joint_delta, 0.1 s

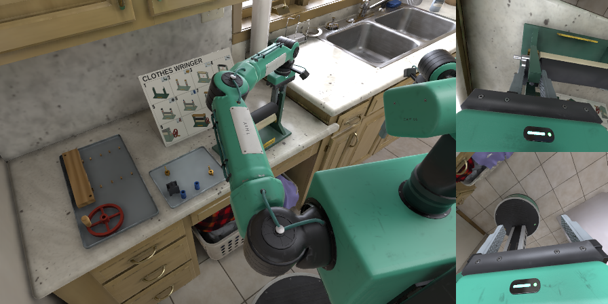R joints 105 63 -78 137 -67 102 -103, 364 -252 279, 0 0 -100, 0 -100 0, 110. L joints 100 4 -104 54 105 -84 -104, 733 -3 172, 1 0 -100, -47 88 0, 29. Torso joints 590. Base. Camera -145 378 856, 67 -13 -73, -20 -98 0

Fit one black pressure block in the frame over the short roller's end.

L500500500499500499499515 B500500500
